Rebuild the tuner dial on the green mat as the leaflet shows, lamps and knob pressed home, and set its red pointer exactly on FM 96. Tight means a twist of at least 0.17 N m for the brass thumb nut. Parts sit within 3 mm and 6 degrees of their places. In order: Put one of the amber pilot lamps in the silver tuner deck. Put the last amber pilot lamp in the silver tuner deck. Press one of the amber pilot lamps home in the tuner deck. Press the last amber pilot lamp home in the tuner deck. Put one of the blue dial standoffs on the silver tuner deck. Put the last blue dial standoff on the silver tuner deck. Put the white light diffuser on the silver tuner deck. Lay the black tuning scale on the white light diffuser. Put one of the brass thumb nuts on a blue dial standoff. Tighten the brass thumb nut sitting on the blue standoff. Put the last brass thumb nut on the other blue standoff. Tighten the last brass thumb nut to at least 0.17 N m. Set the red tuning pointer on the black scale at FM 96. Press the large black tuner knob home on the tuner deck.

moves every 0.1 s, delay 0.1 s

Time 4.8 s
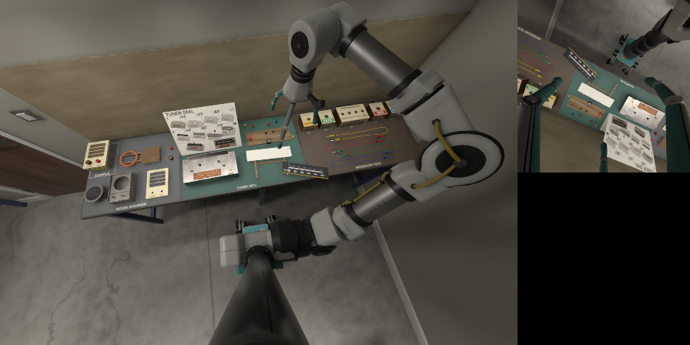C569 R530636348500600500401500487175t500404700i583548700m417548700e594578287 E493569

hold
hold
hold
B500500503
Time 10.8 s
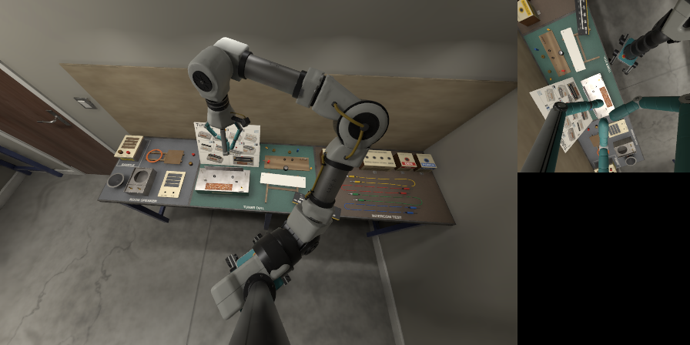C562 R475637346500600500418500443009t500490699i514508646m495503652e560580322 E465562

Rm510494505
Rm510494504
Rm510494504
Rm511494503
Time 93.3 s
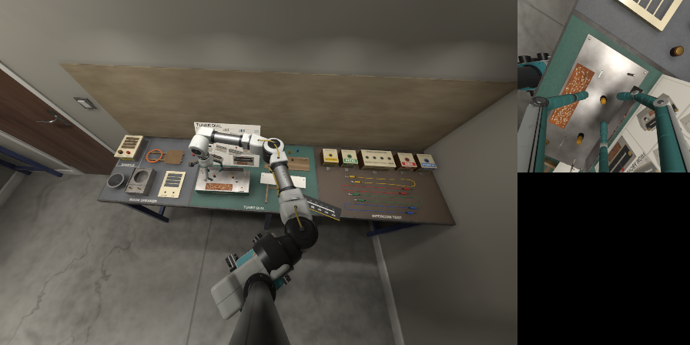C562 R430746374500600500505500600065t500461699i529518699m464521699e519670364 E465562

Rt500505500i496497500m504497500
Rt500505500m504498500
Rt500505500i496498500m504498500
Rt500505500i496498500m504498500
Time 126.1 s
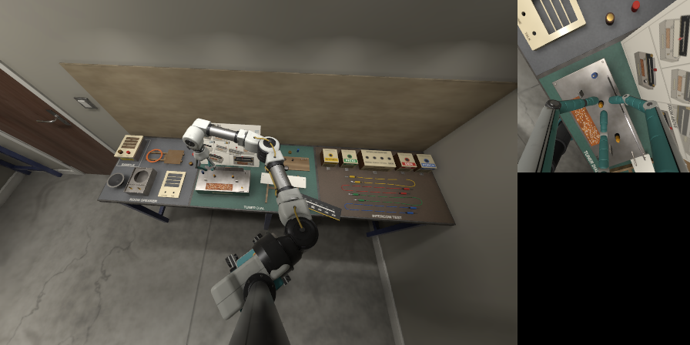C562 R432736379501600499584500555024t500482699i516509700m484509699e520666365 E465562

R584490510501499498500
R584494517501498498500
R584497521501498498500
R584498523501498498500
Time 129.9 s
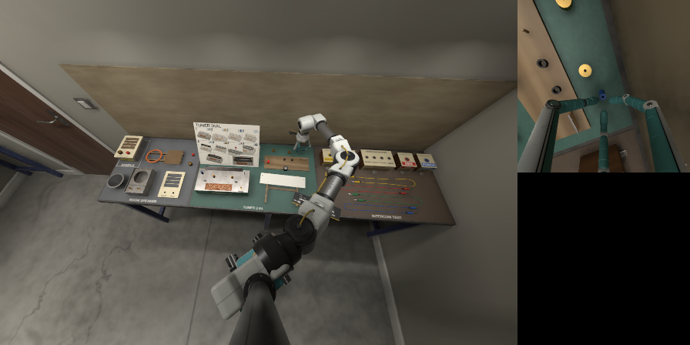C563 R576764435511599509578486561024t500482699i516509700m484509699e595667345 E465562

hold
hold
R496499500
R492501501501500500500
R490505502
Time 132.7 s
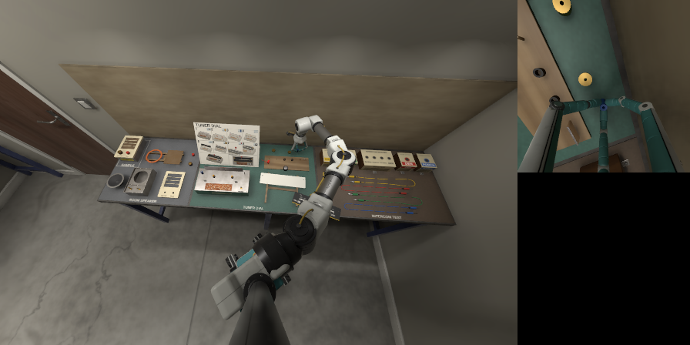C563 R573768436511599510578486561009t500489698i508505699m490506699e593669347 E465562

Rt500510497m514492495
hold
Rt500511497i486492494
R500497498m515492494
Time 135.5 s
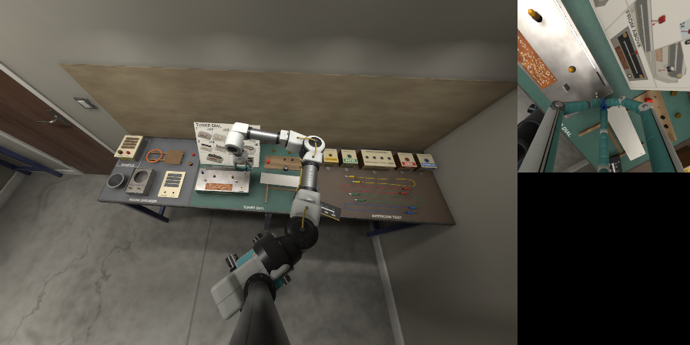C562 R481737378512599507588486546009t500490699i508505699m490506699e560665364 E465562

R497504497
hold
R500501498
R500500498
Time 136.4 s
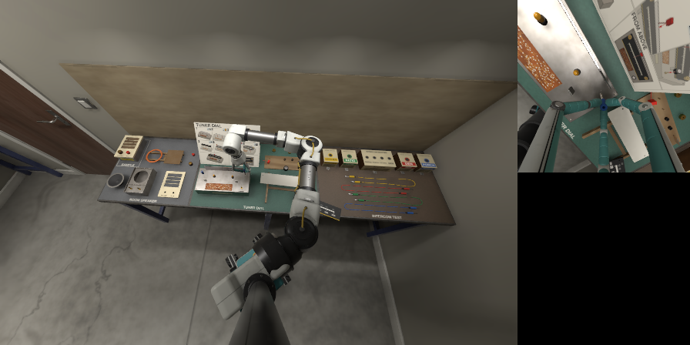C562 R480739377512599507588486545009t500490699i508505699m490506699e559666364 E465562

hold
hold
R500499498
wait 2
R501500499498500502500
R501500500497500504500
R501501500497500505500
hold
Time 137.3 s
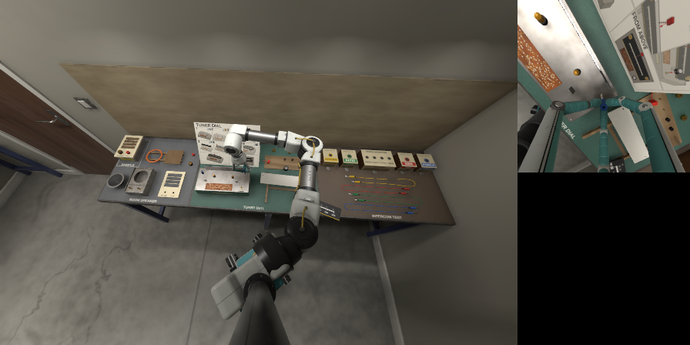C562 R480739377510599505588489546009t500490699i508505699m490506699e561666363 E465562

R500501499
R499501499
R500502499
R500503498
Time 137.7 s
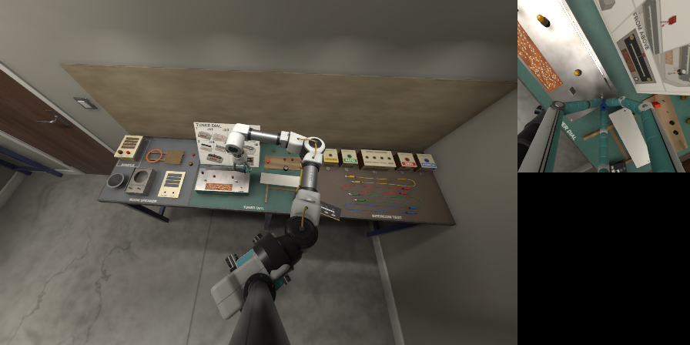C562 R480740377507600504588492546009t500490699i508505699m490506699e562667363 E465562

R500503498
R500502498
hold
hold
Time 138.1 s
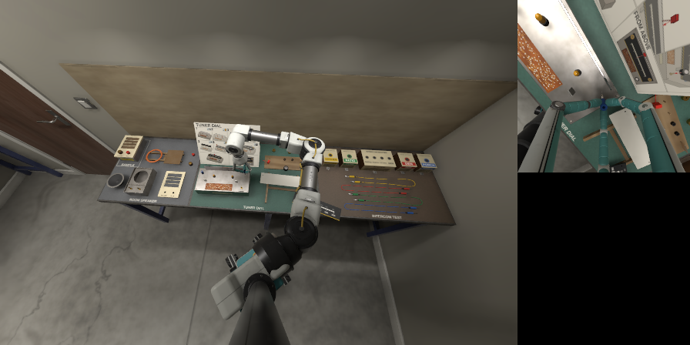C562 R480741377507600504588492546009t500490699i508505699m490506699e562667363 E465562

hold
R499503498
R500507498
R500513499
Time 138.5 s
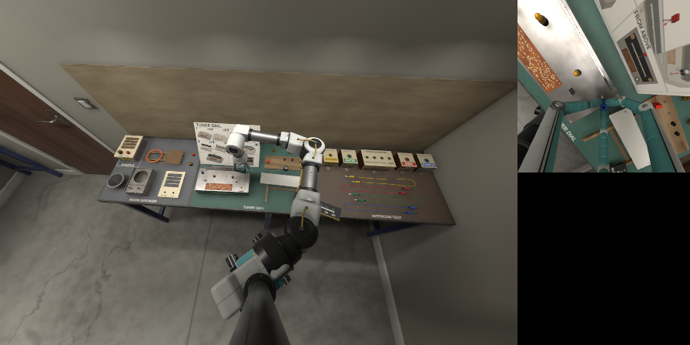C562 R480742377507600504588492546009t500490699i508505699m490506699e562668363 E465562

R500517499
R500518499
R500517498
R500513498
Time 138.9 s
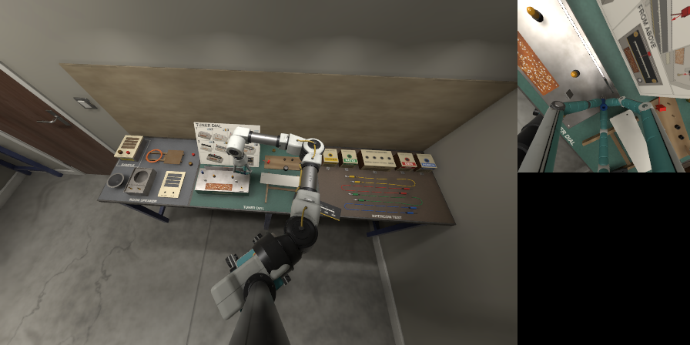C562 R480747377507600504588492546009t500490699i508505699m490506699e562670362 E465562

R500509498
hold
hold
Rt500511496i486493495
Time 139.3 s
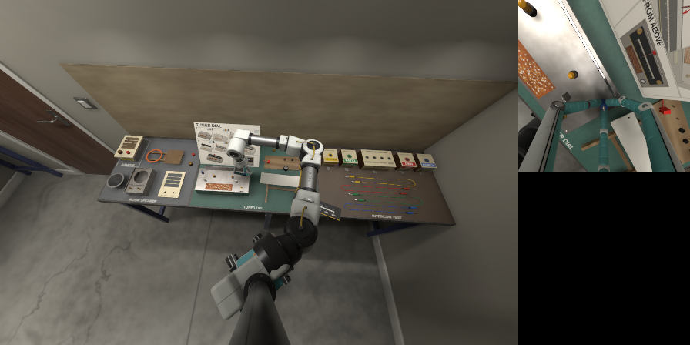C562 R480751377507600504588492546009t500489699i508505699m490506699e562671362 E465562

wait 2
Rt500505498i493496497m508496497
Rt500499500i500499500m500499500
Rt500499500i501500500m499500500
Rt500499500i501501500m498501500
Rt500498500i501501500m498501500
Rt500497500i502501500m498502500
Rt500495500i505503500m497502500
hold
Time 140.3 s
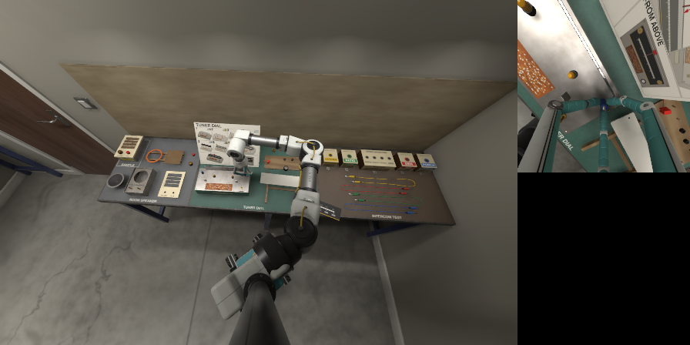C562 R480751377507600504588492546018t500484699i512507700m486508699e562671362 E465562

hold
Rt500499501
R499496499
R499493499
R499487499
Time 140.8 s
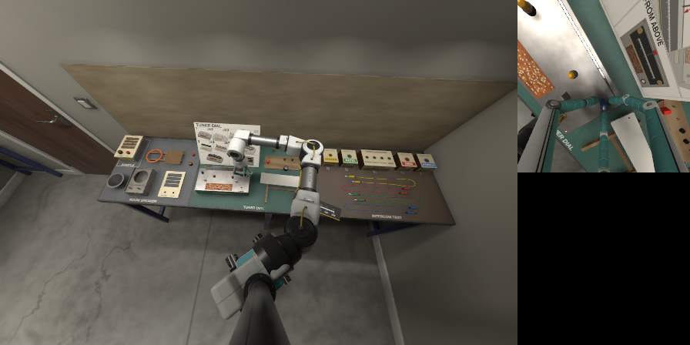C562 R480750377507600504588492546023t500482700i515509700m485509699e562671362 E465562

R499480498
R500477498
R500479498
R500485499
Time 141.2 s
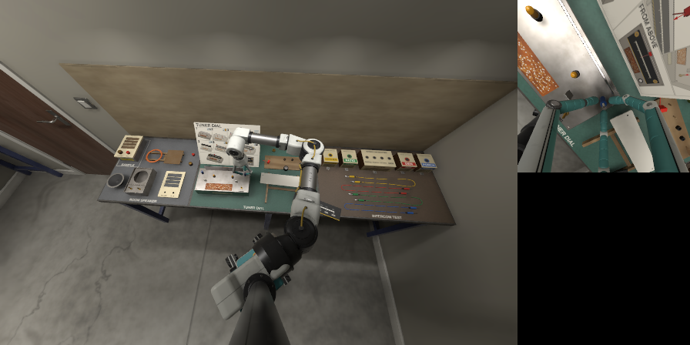C562 R480745377507600504588492546023t500482700i515509700m485509699e562669363 E465562

R500491499
hold
hold
hold
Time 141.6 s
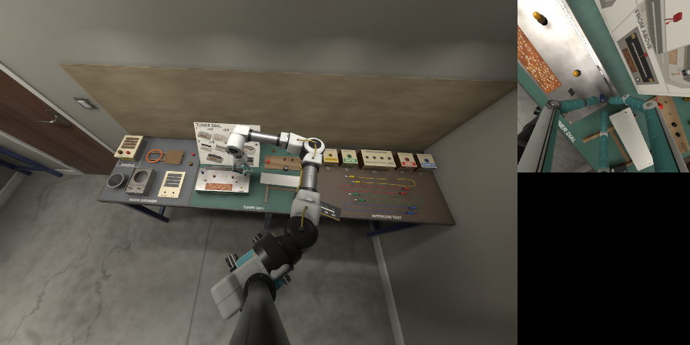C562 R480742377507600504588492546023t500482700i515509700m485509699e562668363 E465562

hold
R504499495500504500500t500495500i505503500m495503501
R509501491500510500500t500489500i510505500m490506501
R520505483501522501500t500485500i514508500m486508500
R531509476502534502500t500483500i515509500m485509500
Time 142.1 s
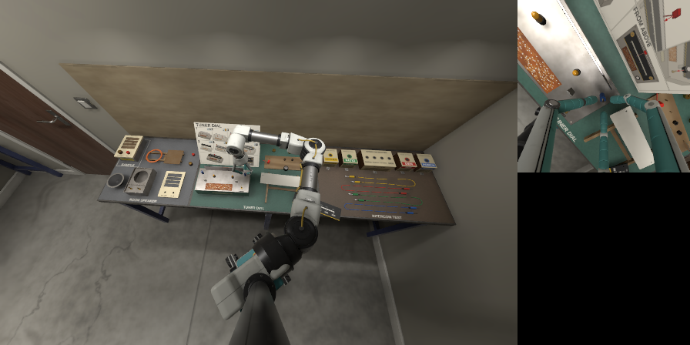C562 R482743376508600503591492540039t500474700i522513700m478513700e565668362 E465562

R542512470503546503500t500483500i515509500m485509500e550500481
R551514468503554504500t500483500i515509500m484509500e557498475
R557516471502559504500t500483500i515509500m484509500e562496469
R562518476502561504500t500483500i515509500m484509500
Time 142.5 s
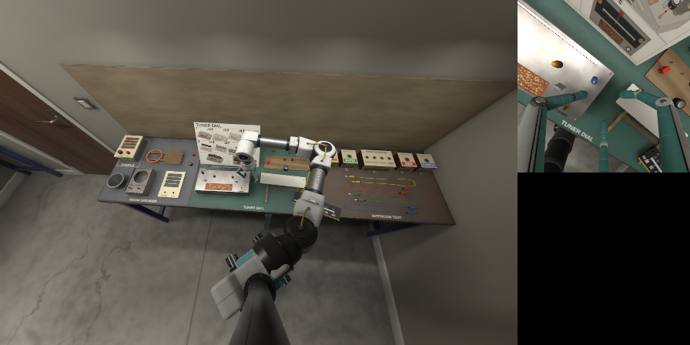C562 R494747368505600504600495493083t500451700i541524700m459524700e581668355 E465562

R565518484501562503500t500483500i515509500m485509500
R566518490501562503500t500488500i512506500m489506500
R566518498501562503500
R565517505501562503500
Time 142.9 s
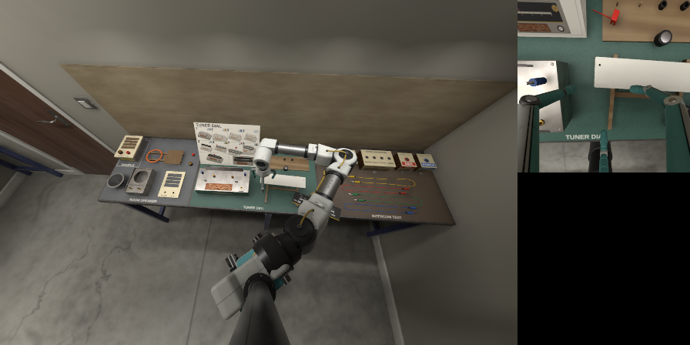C562 R514753363503600502573499432123t500432700i559534700m441534700e600665342 E465562

R563517513500560502500
R559516518500557502500
R549515519500548502500
R538513515500538502500
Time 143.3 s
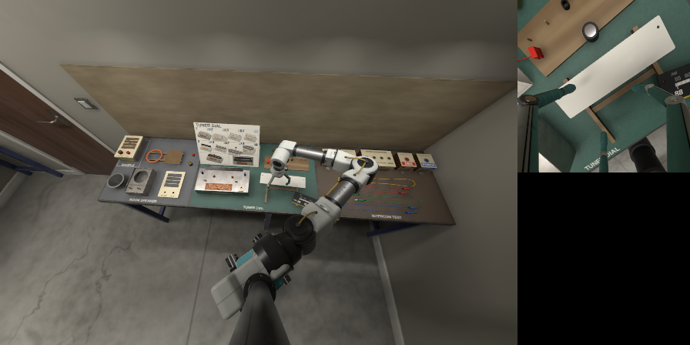C562 R533759367501600501517501401125t500431700i560534700m440534700e611660331 E465562

R524511510501524501500
R513509504500513500500
R505507501
R501505500
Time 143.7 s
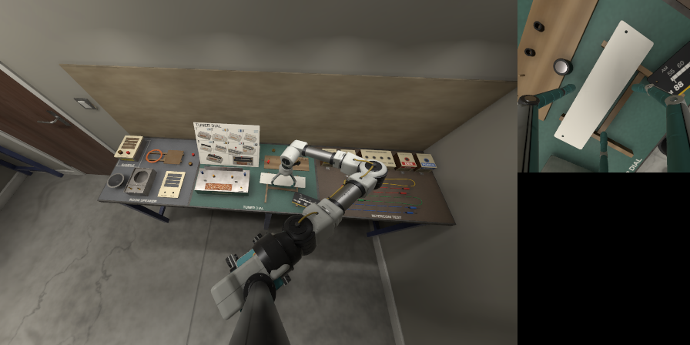C562 R541763371500600501490501401125t500431700i560534700m440534700e613659328 E465562

hold
R500501499
R500500498501500500500
hold
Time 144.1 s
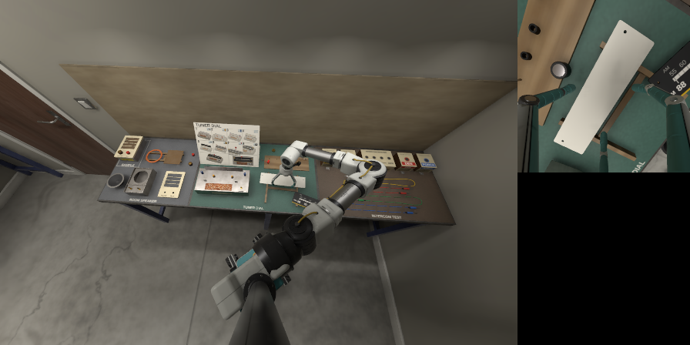C562 R541764371500600500489500401125t500431700i560534700m440534700e613659328 E465562

hold
hold
R499502499
R499505499
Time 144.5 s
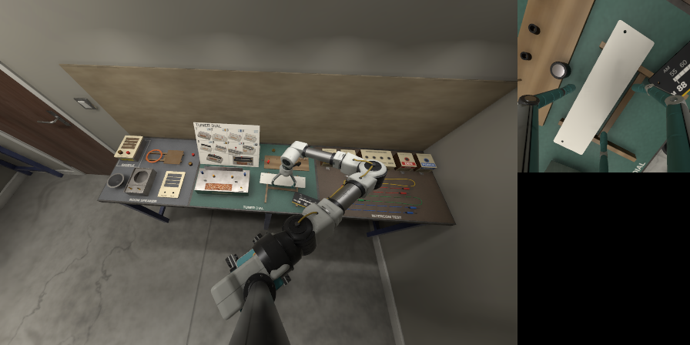C562 R542765371500600501489501401125t500431700i560534700m440534700e613659328 E465562

R499509498
R500511498
R500510498
R500507499
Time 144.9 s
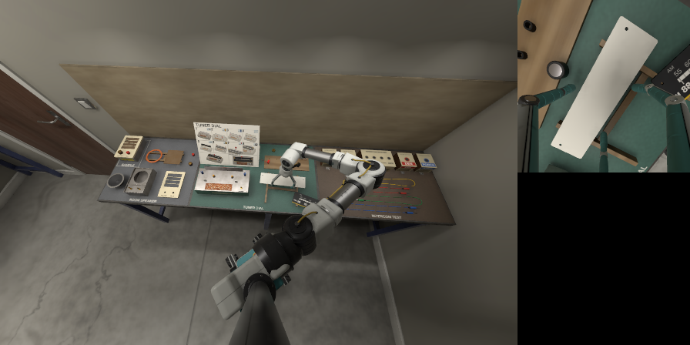C562 R542768371500600501489501401125t500431700i560534700m440534700e612660329 E465562

R499504499
hold
hold
hold
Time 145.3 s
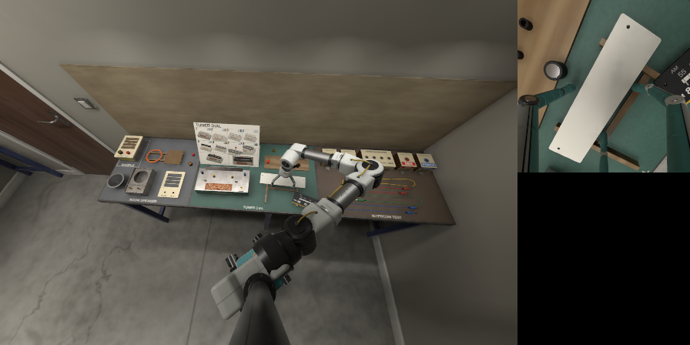C562 R542769371500600501489501401125t500431700i560534700m440534700e612660330 E465562

hold
Rt500506501i494497501m505497501
hold
Rt500506500m505497500
Rt500503500i498499500
Rt500503500m502499500
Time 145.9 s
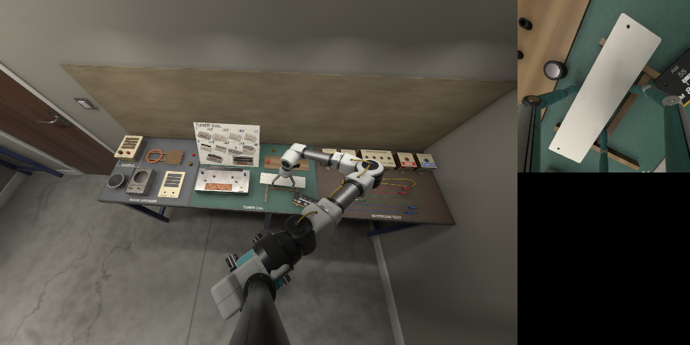C562 R541769371500600501489501401111t500439701i554531701m446531700e612660330 E465562

Rt500503500m502499500
Ri499499499
hold
Rm501499499
Rt500501499i497498499
Ri496498500m500498499
Ri495497500m501497499
Rt500505500i495496500m503496500
Rt500506500m505496500
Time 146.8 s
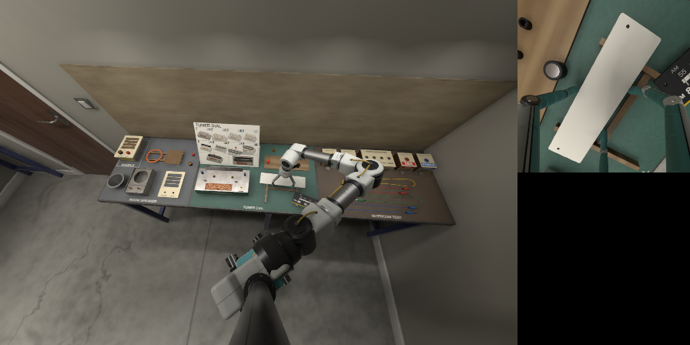C562 R542769371500600501489501401107t500439700i550530700m448529699e612660330 E465562

Ri497496500m504498501
R500497498t500506500i498496500
R499495498
R497490498
R494484498501500500500
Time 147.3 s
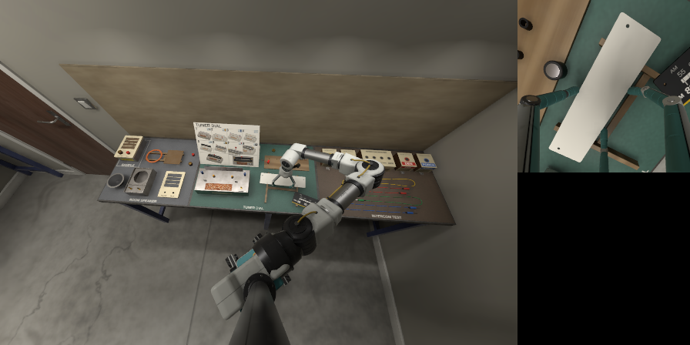C562 R541768371500600501489501401105t500440699i550529699m450530700e612660329 E465562

R485474498502500500500
R475463498503500500500
R461451498504499500500
R452443497505499499500
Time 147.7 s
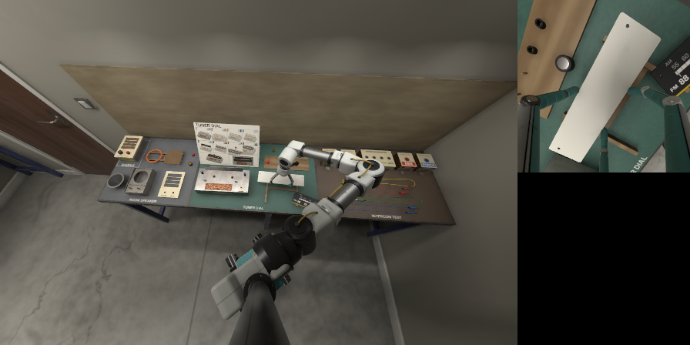C562 R535759371500600504489504401105t500440699i550529699m450530700e611660331 E465562

R444442497506499499500
R439446496506499499500e468507535
R432458496506498499500
R426470496506498499500
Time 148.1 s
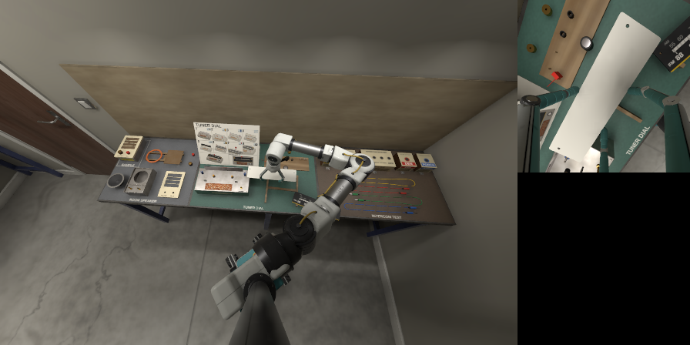C562 R516742371500600510490510401105t500440699i550529699m450530700e601663341 E465562

R421483497507498499500
R417491496507498500500
R414496496507498500500
R413499495507498500500e418509536
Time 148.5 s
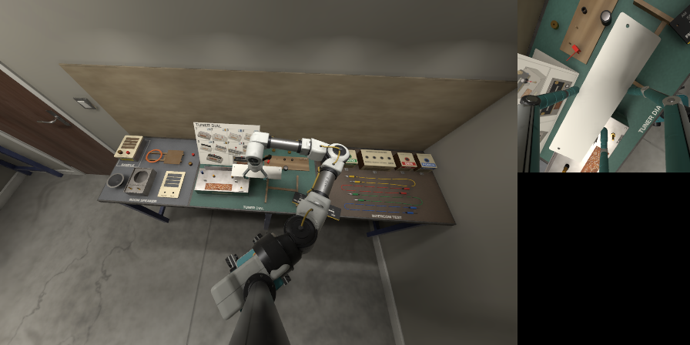C562 R491738370501599517493517402105t500440699i550529699m450530700e579667356 E465562

R413501495507499500500e415509529
R415503496507499500500e416507522
R418505495506499500500
R423508495506498500500
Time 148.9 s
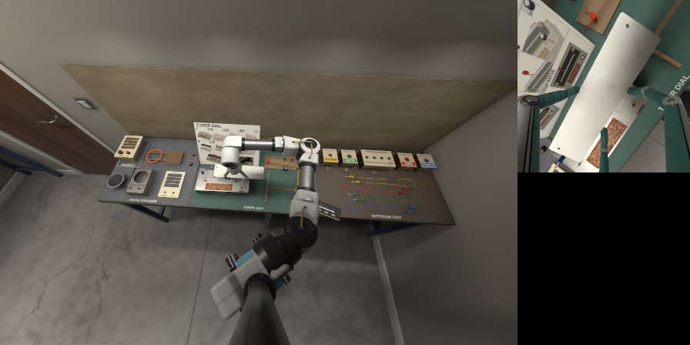C562 R465740370502597524494524403105t500440699i550529699m450530700e551670365 E465562

R434509496505498500500
R448510497505499500500
R467509497
R482508497
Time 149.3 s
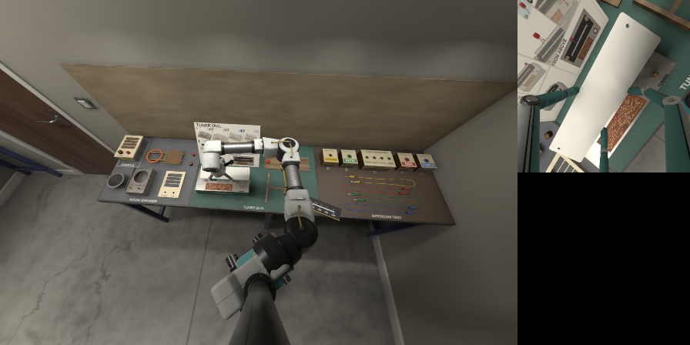C562 R448742370502596528495528404105t500440699i550529699m450530700e536672366 E465562

R493506498
R498505499
hold
hold
